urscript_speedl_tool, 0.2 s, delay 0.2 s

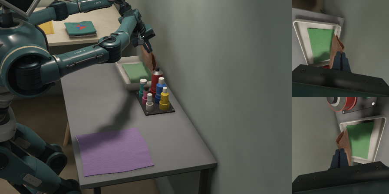R 28 761 1747, 37 86 35, -86 46 -22, 3. L -22 767 1947, 49 86 -14, 86 -46 22, 3. Base. Camera 947, 1 50 86, 100 -2 0

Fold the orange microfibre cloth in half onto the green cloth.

speedl(in_tool([0.000, 0.000, 0.000, 0.00, 0.00, 0.00]), a=5) # right
rq_move(247) # right
speedl(in_tool([0.000, 0.001, 0.000, 0.00, 0.00, 0.00]), a=5) # left
rq_move(246) # left
set_base([0.000, 0.000, 0.00])
